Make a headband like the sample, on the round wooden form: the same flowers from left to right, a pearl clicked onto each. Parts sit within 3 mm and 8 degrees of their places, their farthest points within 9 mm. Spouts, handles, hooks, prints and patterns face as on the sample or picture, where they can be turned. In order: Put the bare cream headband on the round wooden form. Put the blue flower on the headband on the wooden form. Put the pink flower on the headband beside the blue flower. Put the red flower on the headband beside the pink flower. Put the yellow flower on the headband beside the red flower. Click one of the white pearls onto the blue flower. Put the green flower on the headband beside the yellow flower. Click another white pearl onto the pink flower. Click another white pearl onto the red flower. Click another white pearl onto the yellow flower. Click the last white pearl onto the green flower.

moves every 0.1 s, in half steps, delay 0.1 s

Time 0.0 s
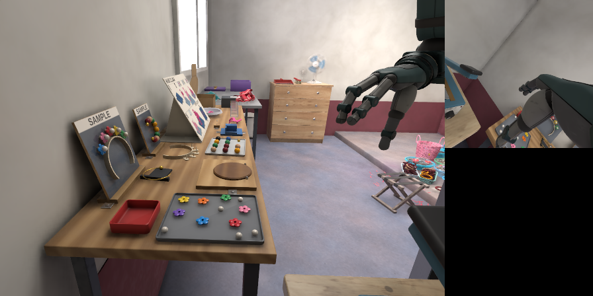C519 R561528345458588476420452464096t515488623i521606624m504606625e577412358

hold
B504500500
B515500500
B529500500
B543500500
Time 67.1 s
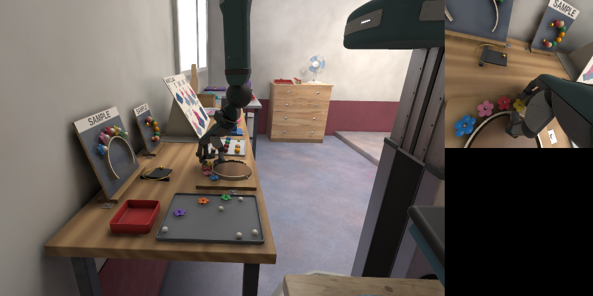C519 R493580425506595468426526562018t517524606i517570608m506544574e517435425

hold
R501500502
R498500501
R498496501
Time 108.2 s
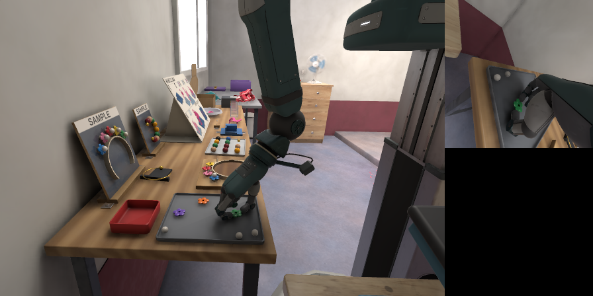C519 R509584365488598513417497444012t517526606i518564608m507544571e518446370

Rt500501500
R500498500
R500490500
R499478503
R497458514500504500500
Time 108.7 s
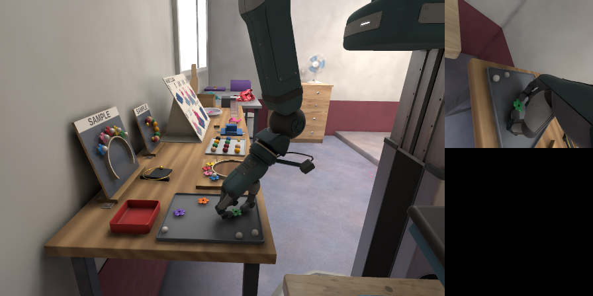C519 R509582365488598513417497444012t517527607i518564608m507544571e518445370

R496446530499510498500
R492460552497520497500
R488482568496530495500
R486498569492534492500
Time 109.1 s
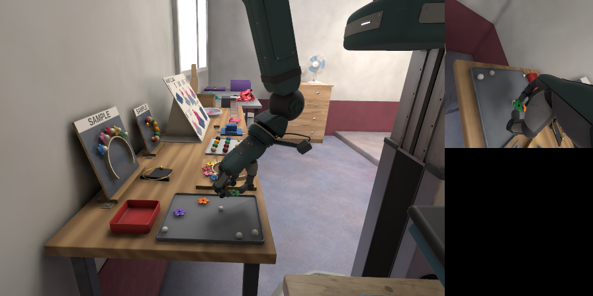C519 R508574372491599513412498453012t517527607i518564608m507544571e517436375

R487500560491534493500
R488500553491532493500
R490498552491532493500
R491500550489532494500
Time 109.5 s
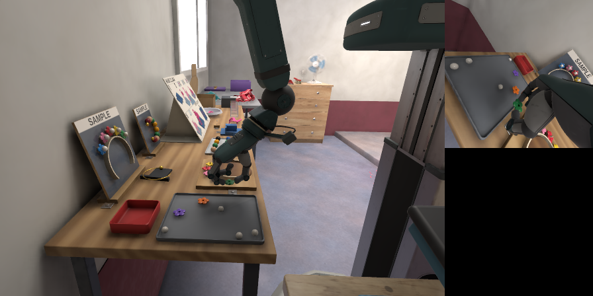C519 R506574384499600507403500476012t517527607i518564608m507544571e515435387

R492500547487534495500
R493500544487532495500
R493500544488532497500
R494500546488532497500
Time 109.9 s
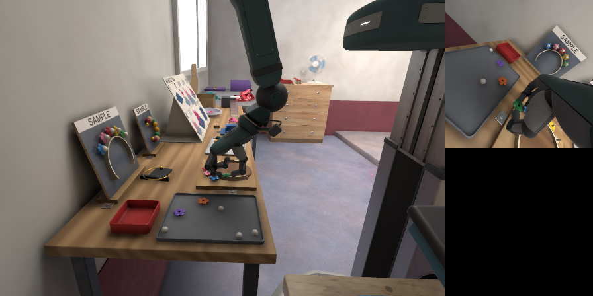C519 R504574393503600497400503499012t517527607i518564608m507544571e514434397

R494500546488532497500
R492500547488532498500
R493500549489532500500
R494500551489532500500
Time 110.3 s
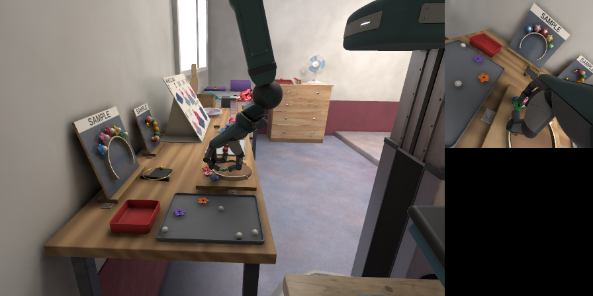C519 R503574402503599487403506523012t517527607i518564608m507544571e514434406

R493500553489534500500
R492500562490534502500
R492500571492534501500
R490502587496532500500
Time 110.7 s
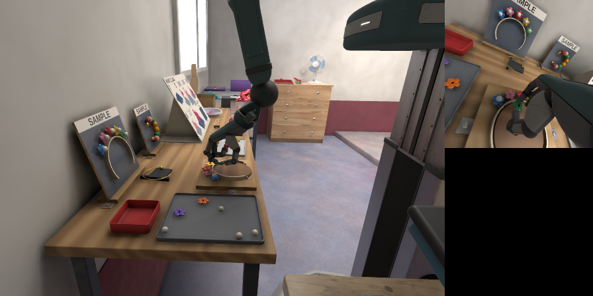C519 R501574413498598479411508545012t517527607i518564608m507544571e515434416

R488504597498528501500
R487508586501520502500
R492510562502514499500
R496508532
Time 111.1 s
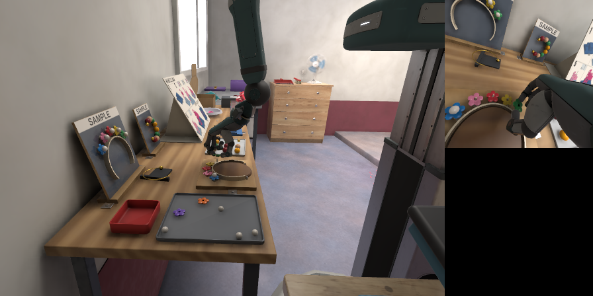C519 R498575431494597478421508560012t517527607i518564608m507544571e518434429

R499504513
R502500504
hold
hold
hold
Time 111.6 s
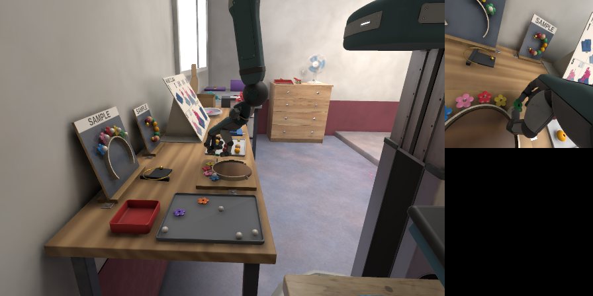C519 R498576433494598479422508562012t517527607i518564608m507544571e519435432

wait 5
R500506500
R499512498
R499514498
R500512500
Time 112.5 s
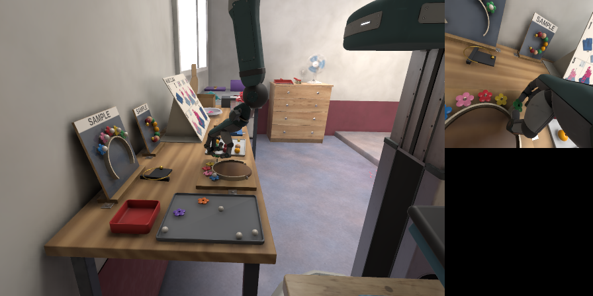C519 R498577433494598479422508562012t517527607i518564608m507544571e519436432

R500510500
R500506500
R500504500
hold
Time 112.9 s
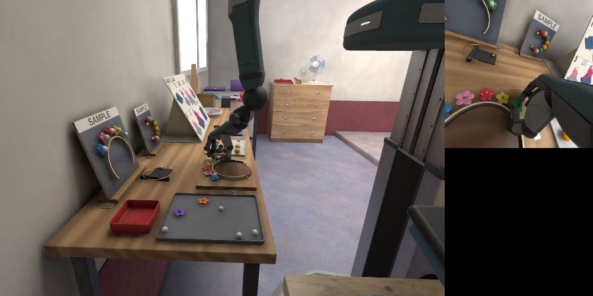C519 R498579433494598479422508562012t517527607i518564608m507544571e519438432

hold
hold
Ri500499500
Rt500499500i500501500
Rt500496500i500503500
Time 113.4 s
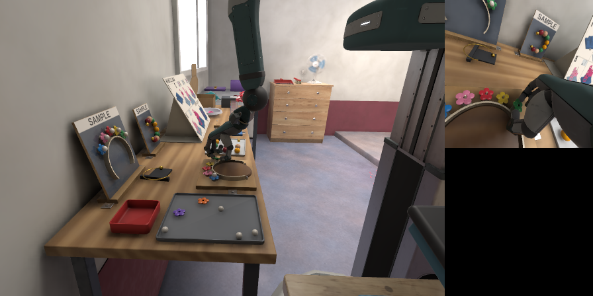C519 R498579433494598479422508562012t517527607i518564608m507544571e519438432

Rt499495500i499504499
Ri499503500
hold
Ri500501500
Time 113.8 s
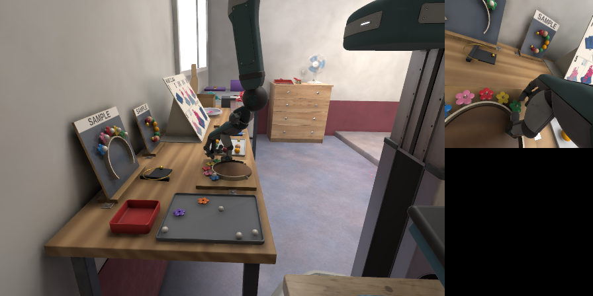C519 R498579433494598479422508562018t517523606i517568607m507544571e519438432

hold
hold
R500490500t501505500i501495500m500500504
R500478496
R500470476501494502500
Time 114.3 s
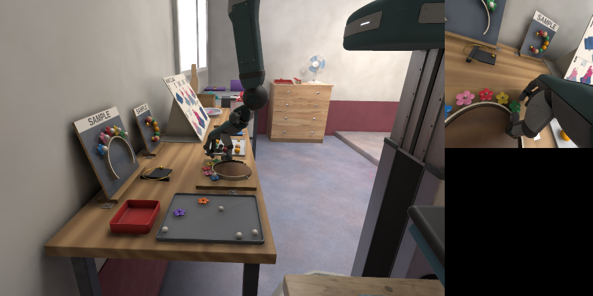C519 R498578433494598479422508562016t517524606i518567608m507544573e519438432

R502472449501486502500t500503500i500498500
R502482429504476498500t500502500
R501492423506470498500t500498500
R500498426509468500500t500500499i500497499m500500498
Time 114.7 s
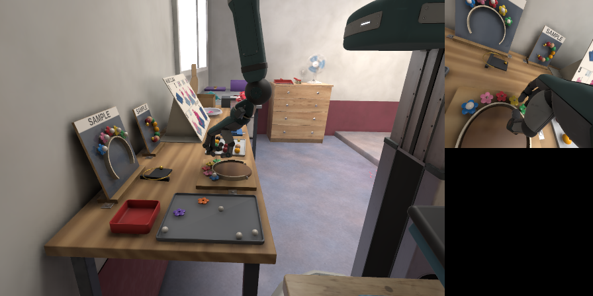C519 R498573422496598480415507552010t517529606i518564608m507544575e517433425

R501500432509468500500t500503500i500499500m499500500
R501500436511468500500t500502500i500499500m500500499
R502500440512466502500t500502500i500499500m500500498
R502500440511466504500i500499500m500500501
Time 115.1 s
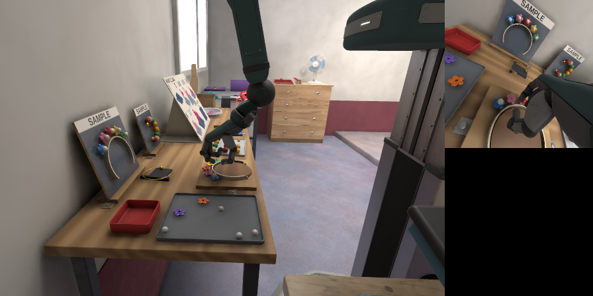C519 R499573409500599487405504530008t517530606i518562608m506544574e515433414

R502500440511468504500t500501500i500501500
R502500438510468502500
R503500436510468502500
R504500429509466505500
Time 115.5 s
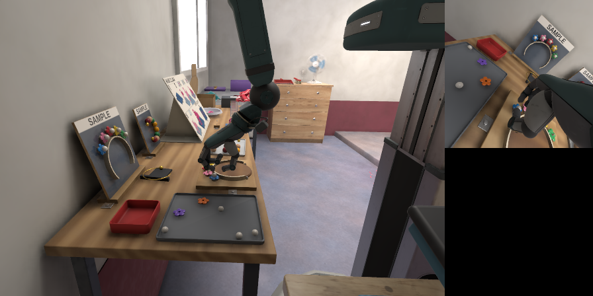C519 R499573397500600495400500507007t517531606i518563608m506543574e514433403

R505500421507468506500
R505502411503468503500
R504502404503470501500
R505504415500476500500
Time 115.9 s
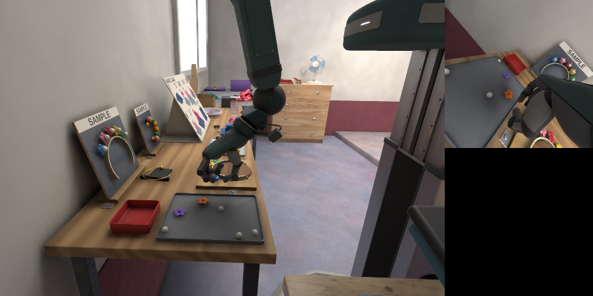C519 R500573381498600500401498483007t517531606i518563608m506544575e514434389

R503506437498484501500
R503504466
hold
R500500496500498500500
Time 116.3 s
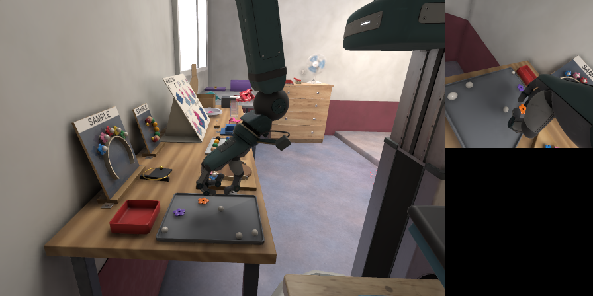C519 R500574370497600499404497473007t517531606i518563608m506544575e516435379

R501500497
hold
hold
hold
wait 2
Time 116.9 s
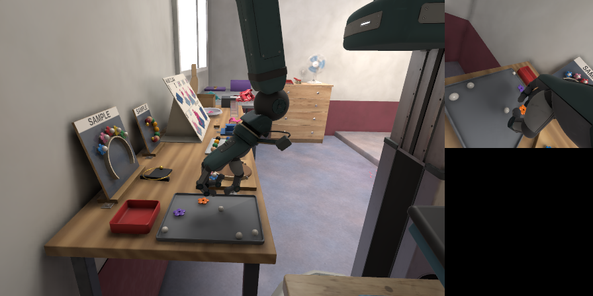C519 R500574370497600499404497473007t517531606i518563608m506544575e517435378

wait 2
R501514497
R502528495
R500534496
R501534497
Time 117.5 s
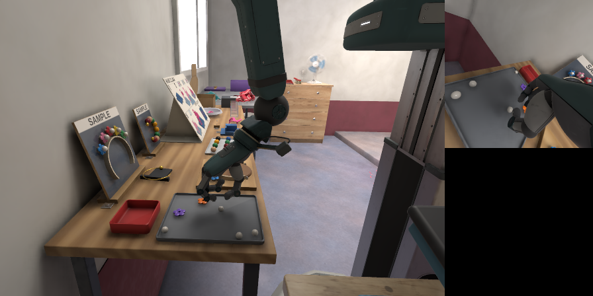C519 R501578369498600499404498472007t517531606i518563608m506544575e516438378

R502526499500500500500
R502514499
R500506500
hold
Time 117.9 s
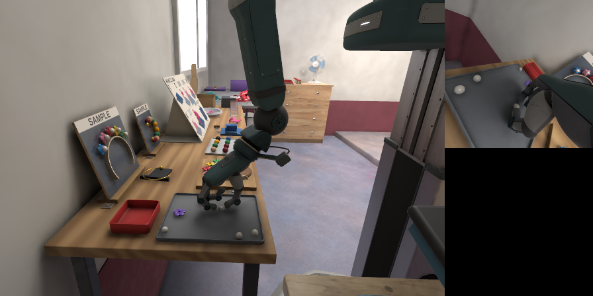C519 R501582369498600499404498472007t517531606i518563608m506544575e516443377

hold
hold
Rt500505500i500495500
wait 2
Ri500495500
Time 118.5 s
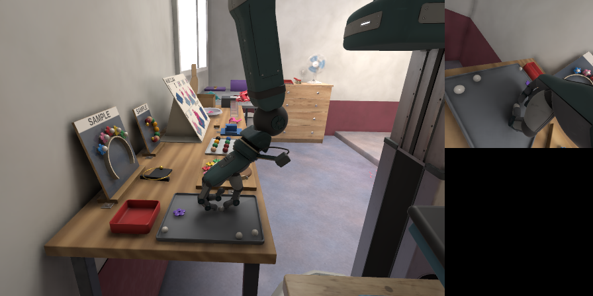C519 R501582369498600499404497472003t517534606i518560608m506544575e516443377

Ri500495500
Rt500497500i500499500
Rt500499499i500499499m500500498
Rm500500497
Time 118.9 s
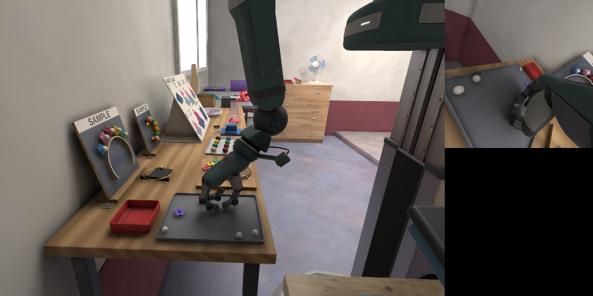C519 R501582369498600499404497472001t517534607i518557608m506544575e516443377

Rt500502499i500498499m500500497
Rm500500497
Rt500500501i500500501m500500502
Rt500501499i500498499m500500501
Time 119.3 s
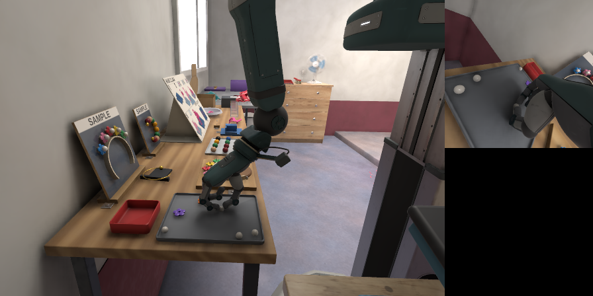C519 R501582369498600499404497472001t517534606i519557608m506544571e516443377

Rm500500499
R500494500t501502499
R500484500m500500497
R499468507
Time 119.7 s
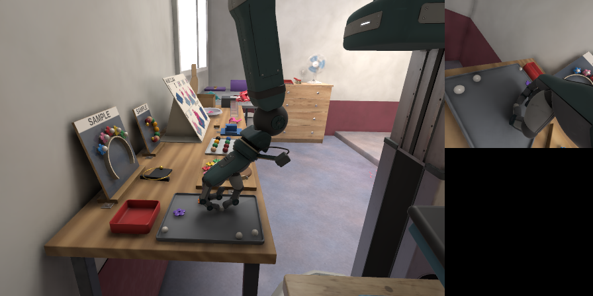C519 R501582369498600499404497472001t517534606i519556608m506544571e516443377

R496454521500506500500m500500498
R489456546500514500500
R481474578500522500500
R476492600500528500500
